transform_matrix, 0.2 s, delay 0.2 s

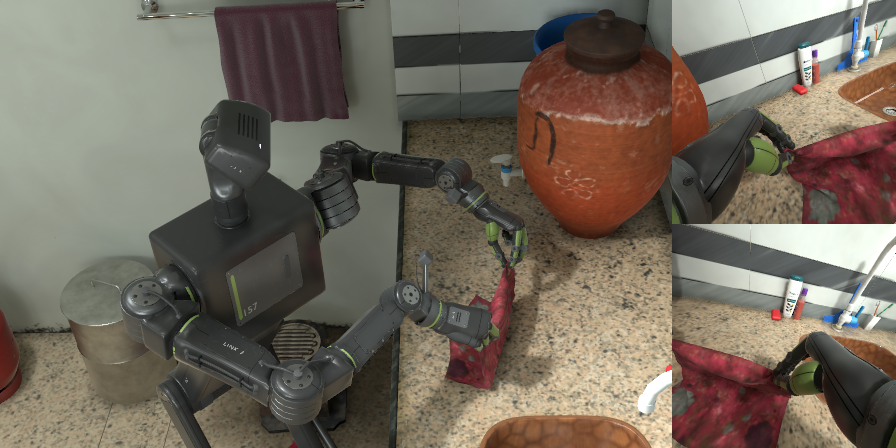R 367 321 989, -4 46 -88, 88 43 18, 0, tips 15 39 125, 23 46 124, 7 52 126, -10 43 56, -22 42 51. L 259 516 991, 39 -27 -88, -80 -57 -18, 0, tips 15 -38 124, 24 -52 126, 7 -53 125, -10 -41 65, -21 -39 59. Camera 1301 -689 2413, -63 46 -63, 65 76 -10
right matrix: -0.470 0.882 -0.044 0.367 0.772 0.434 0.465 0.321 0.429 0.185 -0.884 0.989; gripper: 0.000; thumb: 0.015 0.039 0.125; index: 0.023 0.046 0.124; middle: 0.007 0.052 0.126; ring: -0.010 0.043 0.056; little: -0.022 0.042 0.051
left matrix: 0.454 -0.802 0.388 0.259 -0.778 -0.569 -0.267 0.516 0.435 -0.180 -0.882 0.991; gripper: 0.000; thumb: 0.015 -0.038 0.124; index: 0.024 -0.052 0.126; middle: 0.007 -0.053 0.125; ring: -0.010 -0.041 0.065; little: -0.021 -0.039 0.059

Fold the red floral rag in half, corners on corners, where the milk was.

right matrix: -0.449 0.893 -0.039 0.367 0.832 0.434 0.345 0.311 0.325 0.123 -0.938 0.948; thumb: 0.016 0.053 0.120; index: 0.022 0.042 0.122; middle: 0.006 0.044 0.122; ring: -0.011 0.044 0.055; little: -0.021 0.042 0.051
left matrix: 0.444 -0.854 0.270 0.268 -0.834 -0.504 -0.226 0.510 0.329 -0.125 -0.936 0.949; thumb: 0.015 -0.039 0.124; index: 0.024 -0.051 0.125; little: -0.021 -0.039 0.058
